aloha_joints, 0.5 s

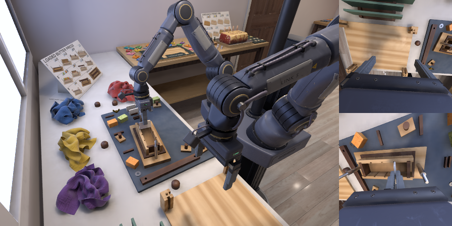R joints -1 35 -5 99 -9 45 10, 483 -200 912, 2 19 -98, -12 -97 -19, 4. L joints -7 20 -5 90 -19 72 9, 471 250 1064, 0 0 -100, 0 -100 0, 110. Torso joints 529. Base. Camera 743 493 1486, -40 -71 -58, -88 48 2
[-0.129, 0.351, -0.087, 1.565, -0.336, 1.260, 0.155, 1.00, -0.022, 0.605, -0.095, 1.732, -0.151, 0.780, 0.169, 0.03, 0.529, 0.000, 0.000, 0.000]

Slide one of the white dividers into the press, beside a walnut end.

[-0.129, 0.351, -0.087, 1.565, -0.336, 1.261, 0.155, 1.00, -0.213, 0.665, -0.214, 1.714, -0.296, 0.813, 0.377, 0.00, 0.529, 0.000, 0.000, 0.000]
